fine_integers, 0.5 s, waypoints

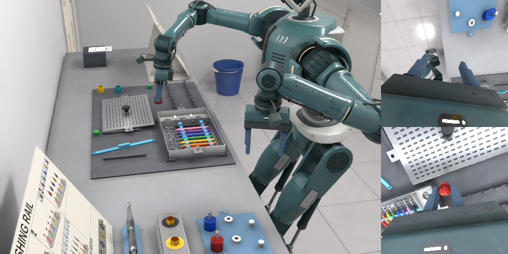R 514 -155 89, 15 -2 -99, -10 -99 1, 29. L 293 442 172, 0 0 -100, 94 -34 0, 75. Base. Camera 660 1443 785, -15 -88 -46, -99 17 -1
51422,-15454,8872,31115,-1562,2384,2868,29298,44163,17230,25711,18052,-6,7519,0,0,0

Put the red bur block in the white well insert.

49072,-7942,5872,31292,66,2287,2555,29277,44145,17248,25658,18158,-53,7519,-2,2,1
